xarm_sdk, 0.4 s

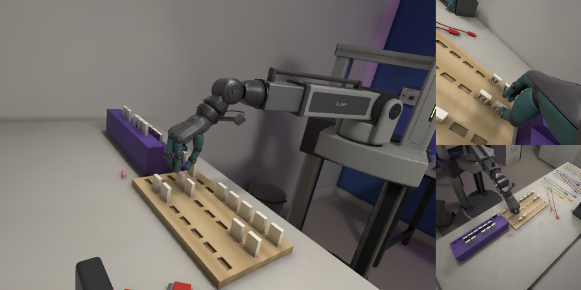R 669 -319 897, 4 -1 -100, 95 -31 4, 19, tips 15 30 122, 23 65 123, 6 65 123, -9 31 78, -18 32 70. Base. Camera 1192 92 1200, -81 -49 -33, -56 81 17
arm.set_servo_cartesian([668.6, -318.9, 896.7, 177.8, 0.0, 71.9])
arm.set_gripper_position(175)
arm.move_thumb(14.9, 30.5, 122.0)
arm.move_index(23.5, 64.8, 123.2)
arm.move_middle(6.4, 64.5, 123.0)
arm.move_ring(-8.5, 31.4, 78.3)
arm.move_little(-18.4, 32.5, 70.1)
base.move(0.0, 0.0, 0.0)

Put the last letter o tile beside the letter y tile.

arm.set_servo_cartesian([668.5, -318.9, 893.0, 177.5, 0.0, 72.0])
arm.move_thumb(14.9, 30.0, 122.4)
arm.move_index(23.5, 65.0, 123.0)
arm.move_middle(6.4, 63.9, 122.9)
arm.move_ring(-8.5, 31.2, 77.8)
arm.move_little(-17.8, 32.4, 69.8)
